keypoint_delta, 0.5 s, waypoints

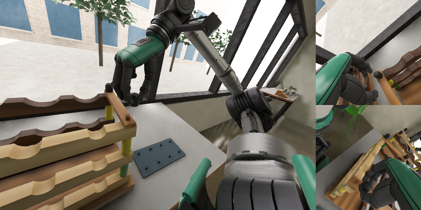R -35 114 248, 0 100 2, -73 1 -69, 17, tips 15 29 124, 24 62 125, 6 61 125, -10 42 56, -22 42 51. L -398 74 147, 0 100 0, 50 0 -86, 40, tips 15 -19 124, 23 -74 125, 6 -74 125, -10 -40 66, -22 -39 59. Base. Head -50 17. Camera 1214, 9 45 89, 98 -20 0

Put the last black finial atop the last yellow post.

R494510482489500487511499505t502515496i498491497m500494497r500500500l500500500 L500500500503500496499500504t500500500i500500500m500501500r500500499l500500500 B500500500 E502500
